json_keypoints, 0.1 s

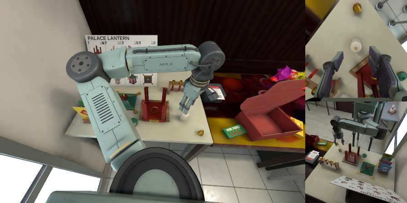R 557 -142 126, 0 0 -100, -72 70 0, 58. Base. Camera 232 5 546, 63 4 -78, 7 -100 0
{"arm": {"points": [557.2, -141.9, 246.0, 585.2, -169.2, 126.0, 529.0, -114.5, 126.1]}, "base": [0.0, 0.0, 0.000]}

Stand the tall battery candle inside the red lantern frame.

{"arm": {"points": [557.2, -141.9, 240.0, 585.1, -169.2, 120.0, 529.1, -114.5, 120.1]}, "base": [-0.1, 0.0, 0.000]}
